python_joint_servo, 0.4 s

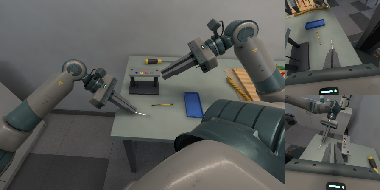R joints -30 56 66 139 -64 81 -23, 351 -379 958, 49 65 -57, 80 -60 0, 13. L joints 65 -1 -70 92 -76 83 -55, 377 -230 830, -60 -44 -67, -59 81 0, 2. Torso joints 562. Camera 112 -55 1284, 50 -43 -75, -66 -75 0
right.servo_j([-0.531, 0.984, 1.153, 2.421, -1.112, 1.411, -0.397])
right.gripper.move(0.013)
left.servo_j([1.134, -0.017, -1.214, 1.601, -1.325, 1.450, -0.969])
left.gripper.move(0.002)
torso.move(0.562)

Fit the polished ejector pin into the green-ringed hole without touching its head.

right.servo_j([-0.539, 0.970, 1.140, 2.424, -1.125, 1.407, -0.414])
left.servo_j([1.131, -0.019, -1.209, 1.600, -1.328, 1.454, -0.967])
left.gripper.move(0.000)
torso.move(0.569)
